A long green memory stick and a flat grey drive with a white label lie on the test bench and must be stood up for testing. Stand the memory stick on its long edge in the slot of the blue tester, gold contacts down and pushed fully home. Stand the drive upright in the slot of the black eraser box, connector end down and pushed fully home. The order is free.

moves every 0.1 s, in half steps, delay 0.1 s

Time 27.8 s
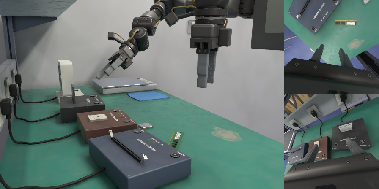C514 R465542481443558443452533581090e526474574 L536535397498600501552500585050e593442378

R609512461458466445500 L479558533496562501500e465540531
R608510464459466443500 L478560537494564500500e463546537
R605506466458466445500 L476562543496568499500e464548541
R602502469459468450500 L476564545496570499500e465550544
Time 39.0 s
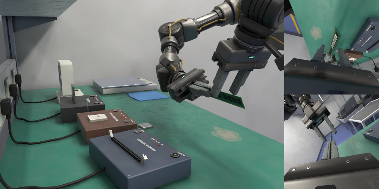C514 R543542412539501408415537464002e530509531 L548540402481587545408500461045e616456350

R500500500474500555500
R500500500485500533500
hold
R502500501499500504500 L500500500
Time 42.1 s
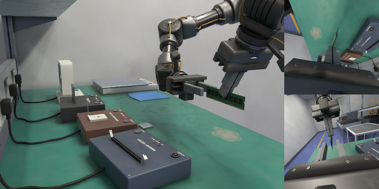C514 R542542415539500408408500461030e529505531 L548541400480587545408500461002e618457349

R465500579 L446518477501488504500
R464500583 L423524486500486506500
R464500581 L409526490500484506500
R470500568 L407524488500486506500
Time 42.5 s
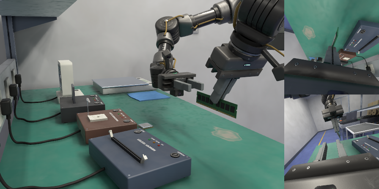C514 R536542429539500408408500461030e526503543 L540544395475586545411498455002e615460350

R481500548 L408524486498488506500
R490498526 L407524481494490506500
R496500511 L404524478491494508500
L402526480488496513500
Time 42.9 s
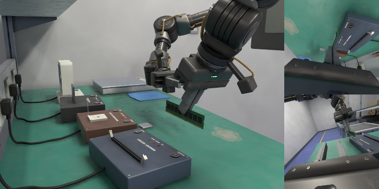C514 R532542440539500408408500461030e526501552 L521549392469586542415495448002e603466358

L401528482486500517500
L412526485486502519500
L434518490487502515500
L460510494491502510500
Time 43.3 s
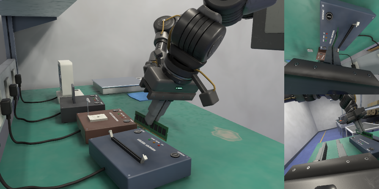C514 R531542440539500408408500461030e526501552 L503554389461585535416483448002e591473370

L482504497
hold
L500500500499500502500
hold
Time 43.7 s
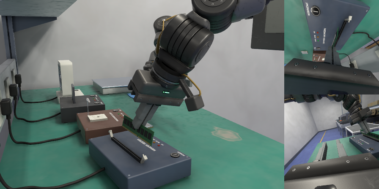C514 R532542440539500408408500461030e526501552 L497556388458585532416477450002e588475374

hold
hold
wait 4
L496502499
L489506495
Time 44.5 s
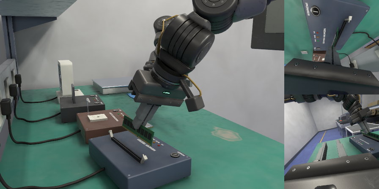C514 R532542440539500408408500461030e526501552 L497556388457585532417477450002e588475374

L483512488
L478516485501498498500
L479518485
L482516490
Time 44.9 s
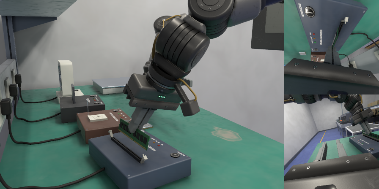C514 R532542440539500408408500461030e526501552 L495558386458585532417477450002e586479379

L489512495
L496508499
L501504498
hold
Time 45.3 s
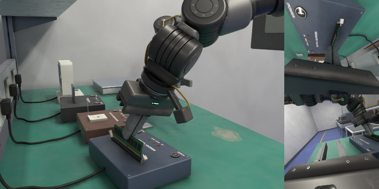C514 R531542440539500408408500461030e526501552 L492560384458585531417478449002e583483384

hold
hold
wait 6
L500502500
L500504500502500501500
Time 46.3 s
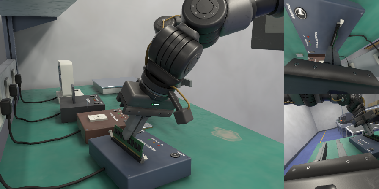C514 R532542440539500408408500461030e526501552 L492561384458585531417478449002e583483384

L500508500
L500508500
L500510500
L500510500
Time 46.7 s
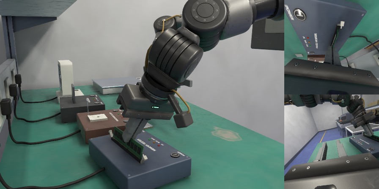C514 R532542440539500408408500461030e526501552 L492562384458585532417478449002e583485384

L500512500
L500516500
hold
L500502500
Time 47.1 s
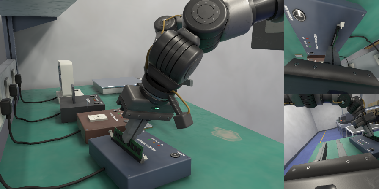C514 R532542440539500408408500461030e526501552 L492562384457585532417477449002e582486385

hold
hold
hold
hold
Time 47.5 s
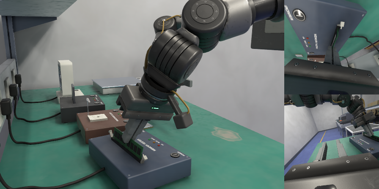C514 R532542440539500408408500461030e526502552 L492562384458585532417478449002e582485385

hold
L500502500500500500509
hold
L498502499
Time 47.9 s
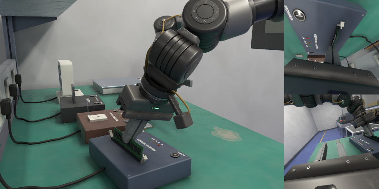C514 R532542440539500408408500461030e526501552 L492562384458585532417478449002e583485385

L496502499
L493502496500500500509
L493502496
hold
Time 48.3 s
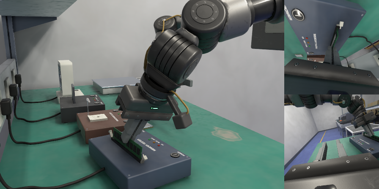C514 R532542440539500408408500461030e526501552 L491562384458585532417478449003e582486386

L494502498499500502509
hold
hold
hold
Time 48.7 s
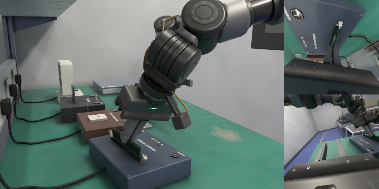C514 R532542440539500408408500461030e526501552 L491562384458585532417478449004e582487387

hold
L495504496
hold
L497504497498500499509
hold
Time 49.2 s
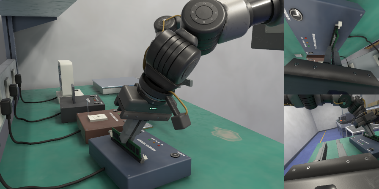C514 R532542440539500408408500461030e526501552 L491562384458585533417478449004e581488388

hold
L496502499499500502500
hold
hold
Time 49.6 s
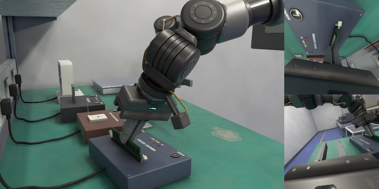C514 R532542440539500408408500461030e526501552 L491562383458585532417478449004e581488388

hold
L498502499500500500500
hold
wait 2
L498502499500500500526
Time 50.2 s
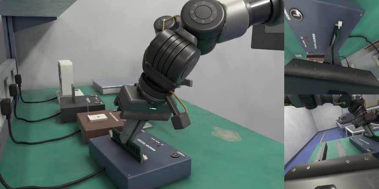C514 R532542440539500408408500461030e526501552 L491562384458585533417478449004e581488388

hold
hold
hold
L500498500
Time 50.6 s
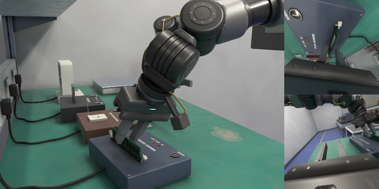C514 R531542440539500408408500461030e526501552 L491563384458585533417479449030e581488389

hold
hold
hold
L499490497499500502500
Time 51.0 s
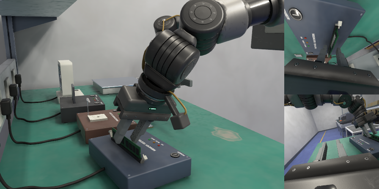C514 R532542440539500408408500461030e526501552 L491562384458585533417478449030e581488388

L501480498
L508462500
L520454508
L547454517
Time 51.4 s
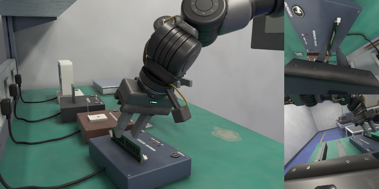C514 R531542440539500408408500461030e526501552 L491558384457585532417477449030e582484385

L571464526e566442401
L588470534e577460402
L590476534
L571482528
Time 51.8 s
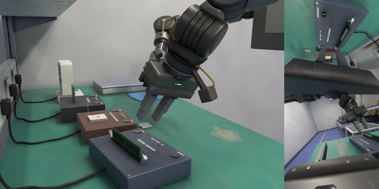C514 R532542440539500408408500461030e526501552 L505551389457584532417477449030e594472367

L548490521
L524496512
L509502505
hold
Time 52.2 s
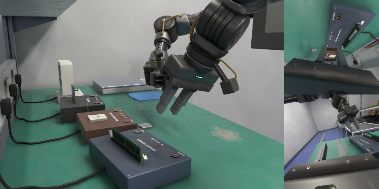C514 R532542440539500408408500461030e526501552 L514549392457584532417477449030e602469359

hold
hold
L502500501
hold
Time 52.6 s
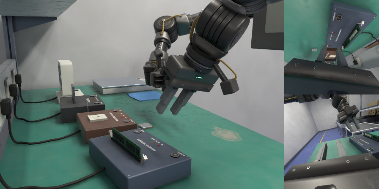C514 R532542440539500408408500461030e526501552 L514549392457584532417477449030e602469359

hold
hold
hold
hold
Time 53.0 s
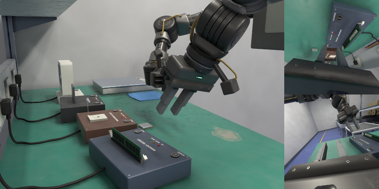C514 R532542440539500408408500461030e526501552 L514549392457585532417478449030e602469359

hold
hold
hold
hold
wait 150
done
